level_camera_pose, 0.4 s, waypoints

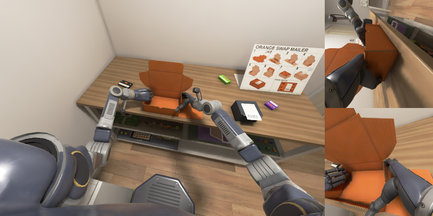R 94 564 474, -80 59 13, 28 18 94, 96, tips 18 -37 106, 21 130 107, 4 130 108, -13 131 104, -30 124 85. L -98 588 542, 24 70 67, -97 12 22, 5, tips 9 -36 122, 20 -55 124, 4 -56 124, -12 -57 121, -28 -62 109. Base. Head 12 53. Camera 616, 0 79 61, 100 0 0
R523641369420559513528518594096t500500500i500500500m500500500r500500500l500500500 L476647385524570567403512522005t500500500i500500500m500500500r500500500l500500500 B500500500 E500500

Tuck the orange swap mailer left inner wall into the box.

R523643369421560514528515595096t483507503i500494503m501499500r500501500l500501499 L475646386542566562410523537000t507488497i501500500m500501500r500501499 E503499
